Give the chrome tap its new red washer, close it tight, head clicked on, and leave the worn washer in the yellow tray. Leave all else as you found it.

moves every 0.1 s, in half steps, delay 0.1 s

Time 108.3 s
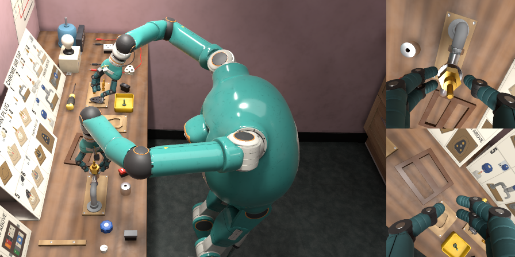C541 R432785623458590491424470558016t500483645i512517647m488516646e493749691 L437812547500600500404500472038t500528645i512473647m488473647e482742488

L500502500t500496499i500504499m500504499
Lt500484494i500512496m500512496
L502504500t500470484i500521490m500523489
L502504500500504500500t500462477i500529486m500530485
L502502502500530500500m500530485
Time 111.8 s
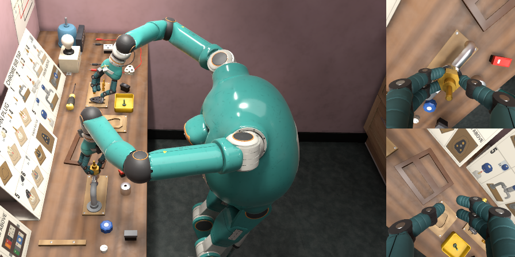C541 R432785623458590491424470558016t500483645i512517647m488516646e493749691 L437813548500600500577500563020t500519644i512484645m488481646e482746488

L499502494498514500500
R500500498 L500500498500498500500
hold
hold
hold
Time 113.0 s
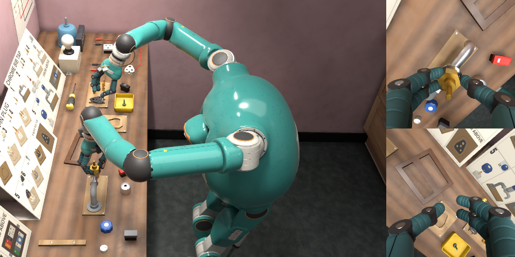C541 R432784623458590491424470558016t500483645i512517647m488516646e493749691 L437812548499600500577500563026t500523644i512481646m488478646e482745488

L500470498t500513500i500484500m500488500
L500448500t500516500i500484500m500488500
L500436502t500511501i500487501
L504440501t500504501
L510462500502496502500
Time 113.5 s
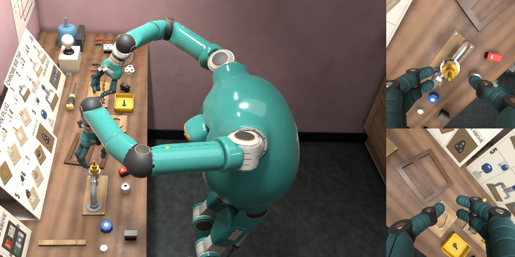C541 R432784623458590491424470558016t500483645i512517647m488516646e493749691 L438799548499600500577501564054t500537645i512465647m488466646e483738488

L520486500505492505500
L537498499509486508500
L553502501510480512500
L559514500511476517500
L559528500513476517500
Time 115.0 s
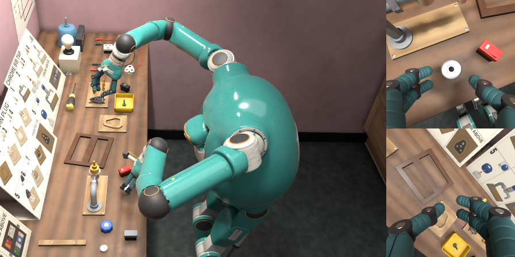C541 R432784623458590491424470558016t500483645i512517647m488516646e493749691 L470829547461591515535500594054t500536645i512465647m488465646e494758466

hold
hold
L494512501
L487524503
L485536505500498500500
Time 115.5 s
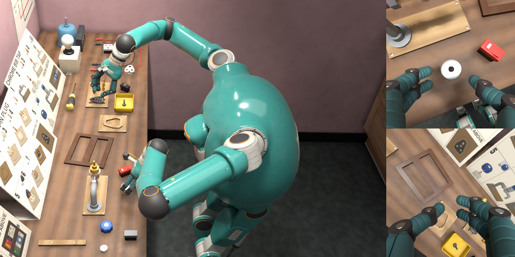C541 R432784623458590491424470558016t500483645i512517647m488516646e493749691 L469831548461591515534500594054t500536645i512465647m488465646e494760467

L485538505
L485534503
L489524504
L495512503
hold
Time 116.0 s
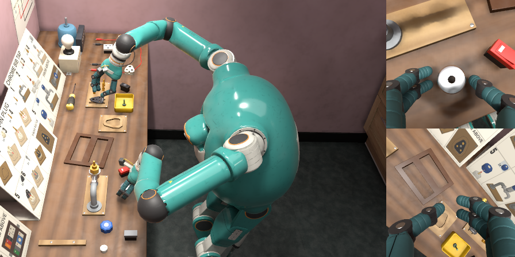C541 R432784623458590491424470558016t500483645i512517647m488516646e493749691 L466839549460591514533500594054t500536645i512465647m488465646e493765469

L500500500
hold
Lt500496500i500504500m500504500
Lt500488500i500512500m500512500
Lt500488500i500512500
Lt500492500i500508500m500508500
Lt500496499i500503499m500502499
Lt500492497i500506498m500505498
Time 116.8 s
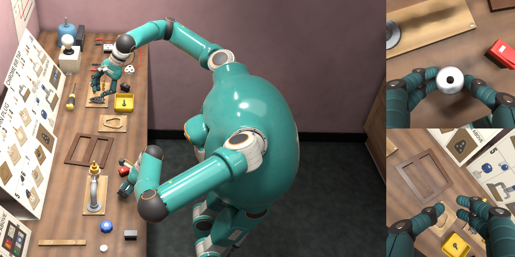C541 R432784623458590491424470558016t500483645i512517647m488516646e493749691 L466839549460591514533500594036t500527646i512474647m488474647e493765469

Lt500487495i500509497m500509497
Lt500488496
Lt500488497i500510498m500511498
Li500511497
hold
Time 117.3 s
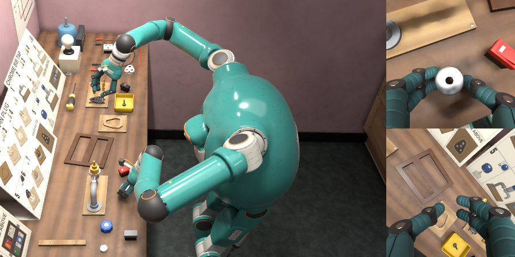C541 R432784623458590491424470558016t500483645i512517647m488516646e493749691 L466839549460591514533500594034t500525645i512475647m488475646e493765469

Li500510497
hold
L500498500
L500484500
L500466500
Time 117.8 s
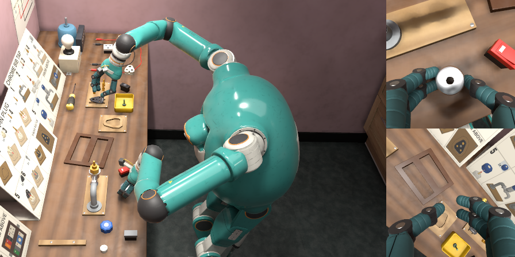C541 R432784623458590491424470558016t500483645i512517647m488516646e493749691 L466838549460591514533500594033t500526645i512475646m488475646e493764468

L498438500
L496416499e495440495
L486404499500496500500e496430497
L478402499500494498500e498432502
L467400499500494498500e499432504
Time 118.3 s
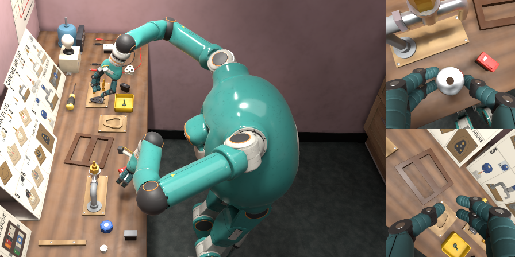C541 R432784623458590491424470558016t500483645i512517647m488516646e493749691 L464818549460591514532500595033t500526645i512475646m488475646e493749467

L460408498498492498500
L449410498498492498500
L439422498500494498500
L427452497500496500500
L422486494
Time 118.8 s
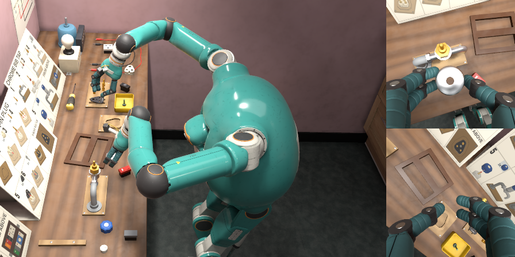C541 R432784623458590491424470558016t500483645i512517647m488516646e493749691 L450795548461591511526500597033t500526645i512475646m488475646e492738470

L438508495
L460514498500500500500
L482510498
hold
hold
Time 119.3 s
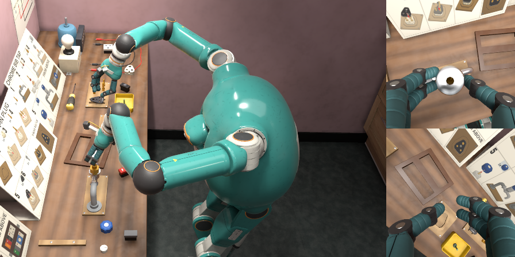C541 R432784623458590491424470558016t500483645i512517647m488516646e493749691 L438797547461592510526500597033t500526645i512475646m488475646e490740472

L500500500
L500502500
L500514502
L500528502
L500540502
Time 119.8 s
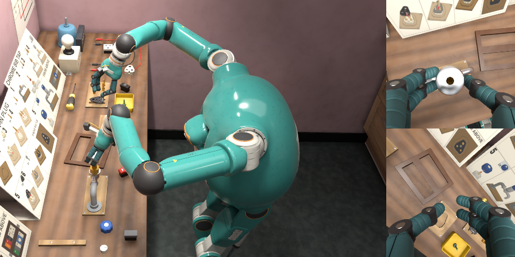C541 R432784623458590491424470558016t500483645i512517647m488516646e493749691 L438800548461591510526500597033t500526645i512475646m488475646e490741472

L500544500
L500540500
L500532500e500510502
L500526500
L500524500
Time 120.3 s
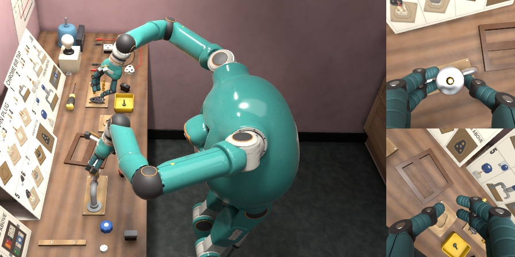C541 R432784623458590491424470558016t500483645i512517647m488516646e493749691 L438809548461591510526500597033t500526645i512475646m488475646e489746473

L500516500
hold
hold
hold
Lt500490497i500506499m500507498
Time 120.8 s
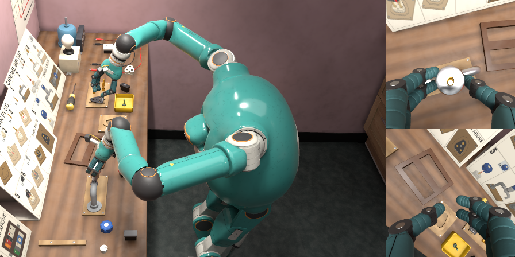C541 R432784623458590491424470558016t500483645i512517647m488516646e493749691 L438811548461591510526500597033t500526645i512475646m488475646e489747473

Lt500497499i500502499m500503499
Lt500501500i500499500m500499500
Lt500502500i500498500m500498500
Lt500503500i500497500m500497500
Lt500504500i500496500m500496500
Lt500508500i500492500m500492500
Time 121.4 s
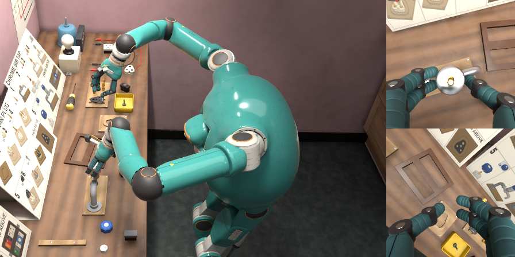C541 R432784623458590491424470558016t500483645i512517647m488516646e493749691 L438811548461591510526500597040t500530645i512472646m488472646e489747473

hold
hold
hold
L500498500
L500486500
L500468500
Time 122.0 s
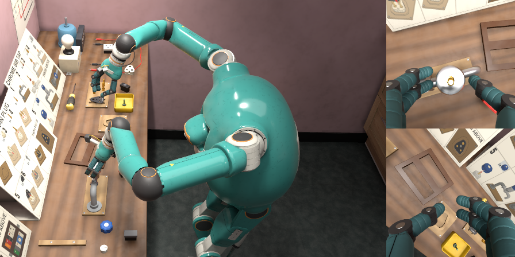C541 R432784623458590491424470558016t500483645i512517647m488516646e493749691 L438811548461591510526500597053t500536645i512466646m488466646e489746473

L501448496
L505438487500496498500
L517458457499488494500
L529488428500482492500
L533522417500480492500
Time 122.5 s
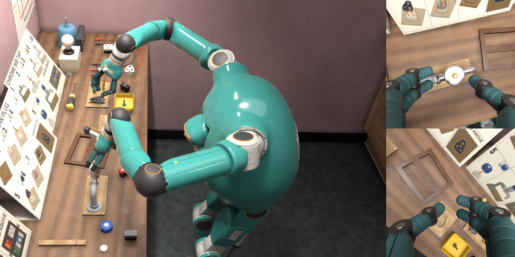C541 R432784623458590491424470558016t500483645i512517647m488516646e493749691 L441799541463592508520500598053t500536645i512465646m488466646e494740466

L533544421500482492500
L531560431499484494500
L529566437499486494500e534516462
L531570437497488493500
L529568437499488494500
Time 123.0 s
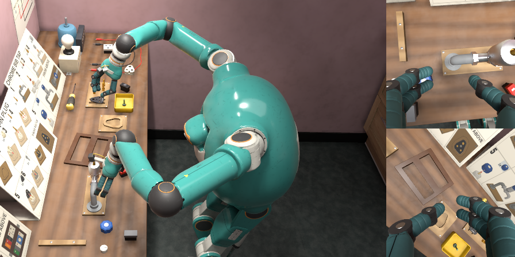C541 R432784623458590491424470558016t500483645i512517647m488516646e493749691 L449813521468595502504499600053t500536645i512465646m488466646e504745454

L529566439499486494500
L526560444499488496500
L521546459498492498500
L513530474498494498500
L507514487
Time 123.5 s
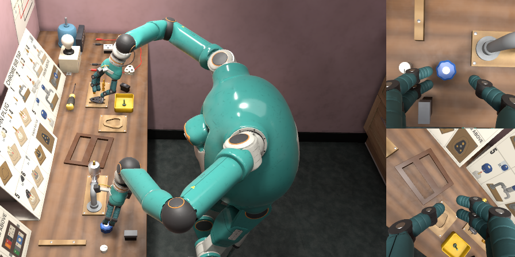C541 R432784623458590491424470558016t500483645i512517647m488516646e493749691 L456828507472596498495500600053t500536645i512465646m488466646e512750448

hold
hold
hold
L496512501
L490526500
L488538500
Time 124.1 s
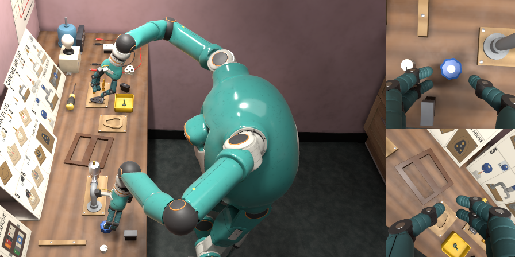C541 R432784623458590491424470558016t500483645i512517647m488516646e493749691 L456831507472596498494500600053t500536645i512465646m488466646e511751449

L488540500
L490534500
L494524499
L496512499
hold
